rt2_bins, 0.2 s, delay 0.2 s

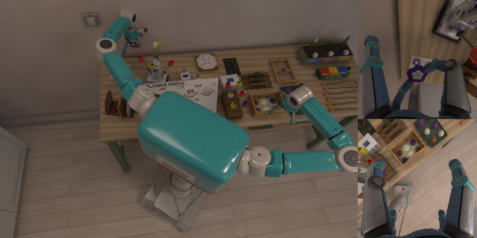R 419 -304 355, 34 -1 -94, -66 -71 -23, 126, tips 0 -80 119, 80 0 119, 0 80 119, -80 0 119. L 435 647 217, 0 -1 -100, -4 -100 1, 34, tips 0 25 111, 90 0 114, 0 -22 111, -90 0 114. Base. Camera -382 -121 1390, 40 20 -89, 52 -86 4

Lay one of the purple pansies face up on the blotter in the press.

0 128 128 128 128 128 128 0 128 128 128 128 128 128 128 128 128 128 128 128 150 104 155 127 128 120 195 128 128 128 128 128 128 128 128 128 128 128 128 128 128 128
